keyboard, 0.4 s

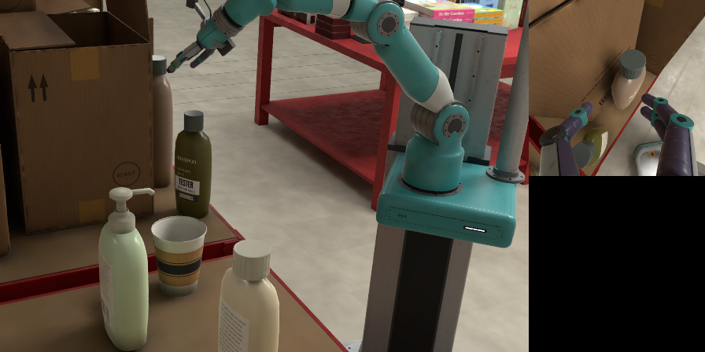R -142 386 1400, -64 71 29, 42 0 91, 61, tips 0 -38 122, 10 38 123, -10 37 123. Camera 674, 2 41 91, 100 -5 0

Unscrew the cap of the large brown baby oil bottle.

> a16 r12 w28 i1 e4 j3
